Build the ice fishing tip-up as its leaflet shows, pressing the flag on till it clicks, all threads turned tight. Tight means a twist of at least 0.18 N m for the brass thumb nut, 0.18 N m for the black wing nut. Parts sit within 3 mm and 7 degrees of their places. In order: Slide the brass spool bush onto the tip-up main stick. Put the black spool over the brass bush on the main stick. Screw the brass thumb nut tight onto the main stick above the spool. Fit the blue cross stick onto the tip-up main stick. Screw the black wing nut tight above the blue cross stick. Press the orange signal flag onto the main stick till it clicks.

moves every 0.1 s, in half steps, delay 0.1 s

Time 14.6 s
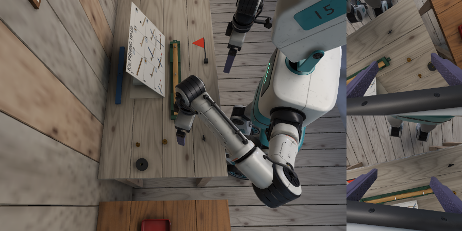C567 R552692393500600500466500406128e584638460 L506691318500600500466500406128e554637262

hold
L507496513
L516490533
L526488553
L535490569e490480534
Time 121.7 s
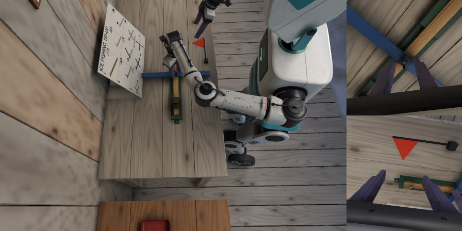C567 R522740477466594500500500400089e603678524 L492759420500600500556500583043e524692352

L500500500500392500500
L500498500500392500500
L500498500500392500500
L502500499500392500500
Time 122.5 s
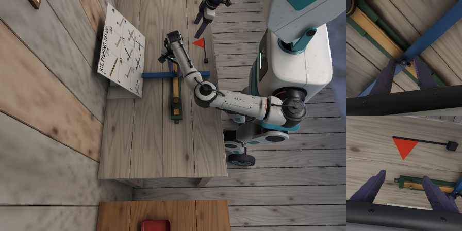C567 R522740477466594500500500400089e603678524 L492759420500600500413500549043e524693351

L500500500499394498500e501496502
L500500500500392500500
L499498498500392500500
L502500499500392500500
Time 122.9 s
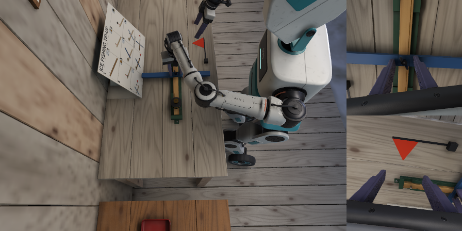C567 R522741477466594500500500400089e603679524 L492759420500600500405500469043e524693352

L500502500500392500500
L500500500500392500500e500500500
L500500500500392500500
L500500500500392500500
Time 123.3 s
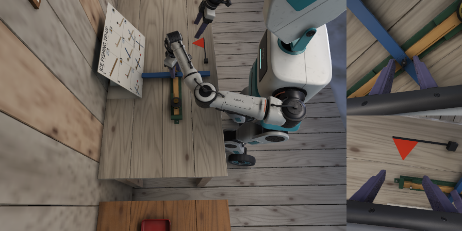C567 R522740477466594500500500400089e603679524 L492759420500600500459500409043e524694351

L501502502500392500500
L500500500500392500500e500500500
L500500500502394499500
L500498500502394499500
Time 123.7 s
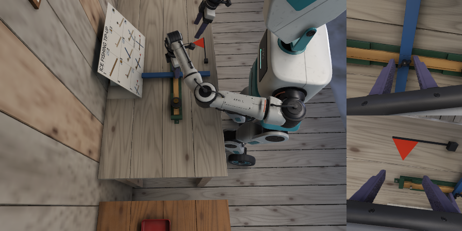C567 R522741477466594500500500400089e603679524 L492760420500600500539500408043e524695352

L500500500500392500500
L500500500500392500500e500500500
L500500500500392500500
L500500500500400500500
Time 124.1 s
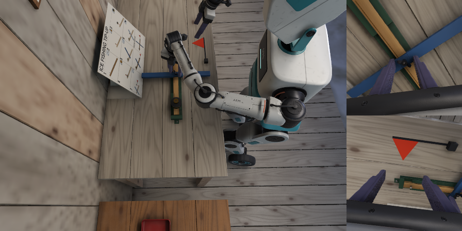C567 R522740477466594500500500400089e603679524 L492759420500600500594500466043e524696352

L500502500500438500500
hold
L500500500500498500500
L500500500500500500460
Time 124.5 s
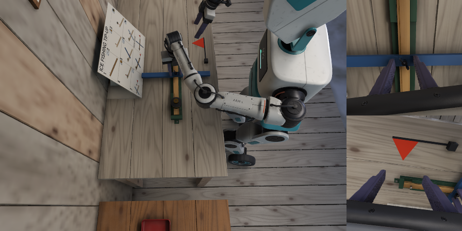C567 R522740477466594500500500400089e603679524 L492759420500600500599500514043e524697352

L500500500500500500460
L500500500500500500460
L500500500500500500471
hold
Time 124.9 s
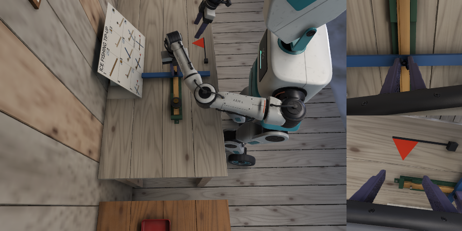C567 R522740477466594500500500400089e603679524 L492759420500600500599500514012e524697352

hold
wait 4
L500500500500546500500
L500500500500592500500
L500500500500608500500e499490498
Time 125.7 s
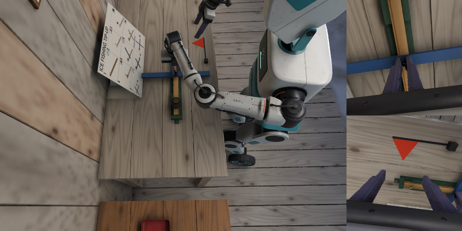C567 R522740477466594500500500400089e603679524 L492759420500600500600500490012e524697352

L500500500500608500500
L500500500500608500500
L500500500500608500500
L500500500500608500500e499490498
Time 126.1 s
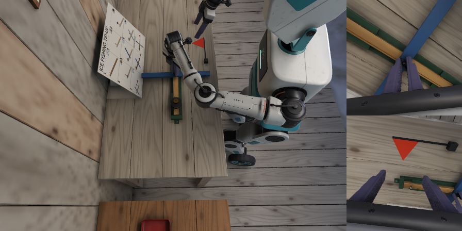C567 R522740477466594500500500400089e603679524 L492759420500600500560500420012e524695352

L500500500500608500500
L500500500500608500500
L500500500500608500500
L498500501500608500500
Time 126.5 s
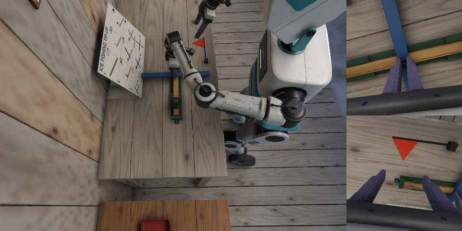C567 R522740477466594500500500400089e603679524 L492760420500600500482500402012e524694352

L498500501500608500500e500490500
L500500500500608500500
L500500500500608500500
L501500502500608500500
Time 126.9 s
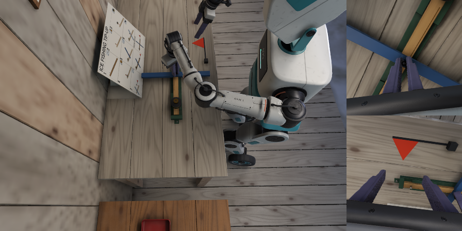C567 R522740477466594500500500400089e603679524 L492760420500600500415500447012e524693352

L501500502500608500500
L501500502500608500500e500494500
L500500500500608500500
L500500500500608500500
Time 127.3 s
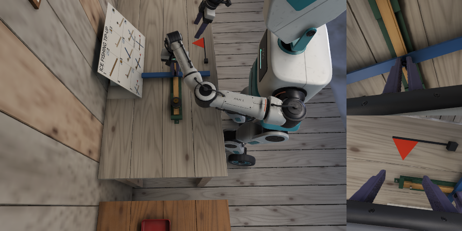C567 R522740477466594500500500400089e603679524 L492760420500600500404500527012e524693352

L500500500500608500500
L500500500500608500500e500496500
L500500500500608500500
L500500500500608500500
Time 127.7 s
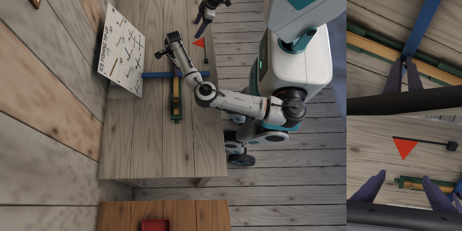C567 R522740477466594500500500400089e603678524 L492760420500600500454500589012e524693352

L500500500500608500500
L500500500500608500500e499490498
L502500499500608500500
L502500499500608500500
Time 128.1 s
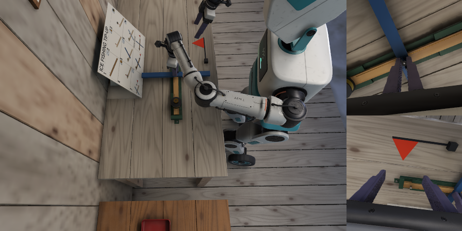C567 R522741477466594500500500400089e603678524 L492760420500600500535500594012e524692352

L500500500500600500531
L500500500500562500500
hold
hold
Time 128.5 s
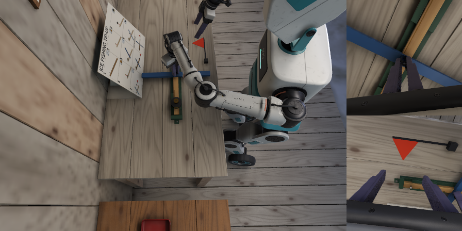C567 R522740477466594500500500400089e603679524 L492760420500600500581500559012e524692351

hold
hold
L500500500500492500500
L500500500500454500500
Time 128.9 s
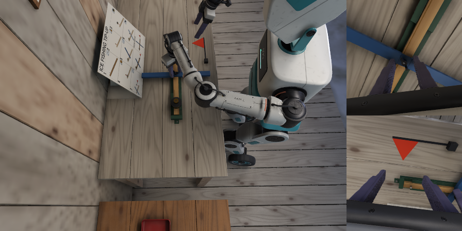C567 R522740477466594500500500400089e603679524 L492760420500600500580500560043e524692351

L500500500500414500500e500496497
L500500500500396500500
L499498498500392500500
L500500500499392498500
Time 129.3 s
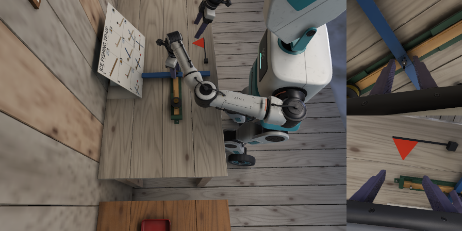C567 R522740477466594500500500400089e603679524 L492760420500600500528500596043e524692351

L500500500500392500500e500500500
L500500500500392500500
L499500498500392500500
L500500500500392500500e500502503
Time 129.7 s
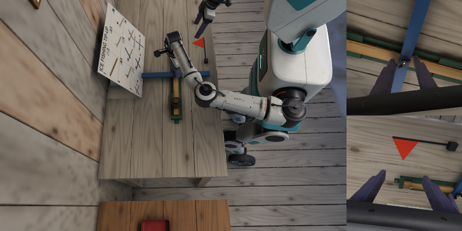C567 R522740477466594500500500400089e603679524 L492760420500600500448500585043e524692351

L500500500500394500500
L500500500500394500500
L502500499499392498500e501500502
L500500500499392498500
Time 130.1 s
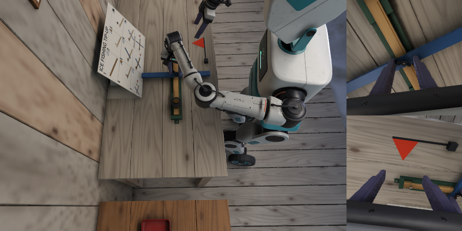C567 R522740477466594500500500400089e603679524 L492760420500600500402500520043e524694351

L500500500500392500500
L500500500500392500500e500502500
L500500500500392500500
L501500502500392500500
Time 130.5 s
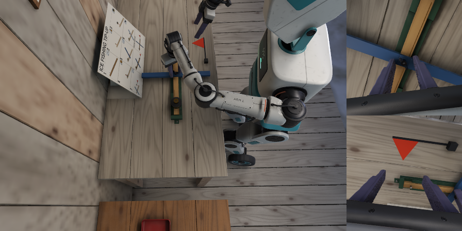C567 R522740477466594500500500400089e603678524 L492759420500600500419500441043e524694351

L501502502500392500500e500500500
L500500500500392500500
L499498498500392500500
L500500500500392500500
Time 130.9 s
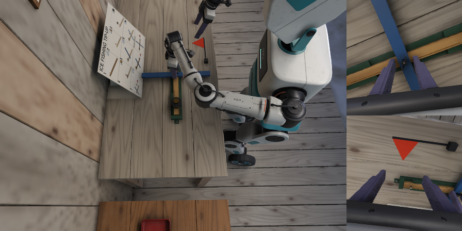C567 R522740477466594500500500400089e603679524 L492759420500600500489500401043e524694352

L500502500500394500500e500500500
L500500500500394500500
L500498500500392500500
L500500500502392499500
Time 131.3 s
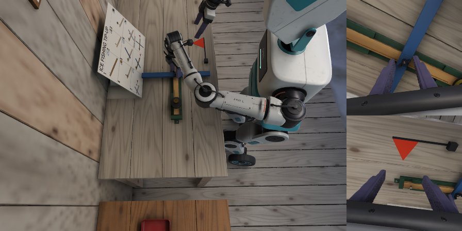C567 R522740477466594500500500400089e603679524 L492759420500600500565500424043e524695352

L500500500500392500500
L500500500500392500500e500500500
L501500502500400500500
L500500500500438500500
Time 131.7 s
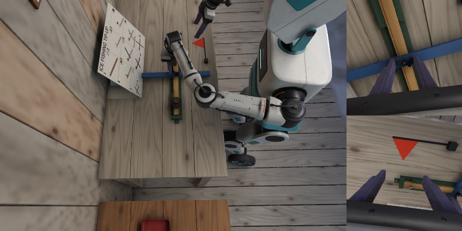C567 R522740477466594500500500400089e603679524 L492759420500600500600500496043e524696352

hold
L500500500500498500500
L500500500500500500460
L500500500500500500460
L500500500500500500460
hold
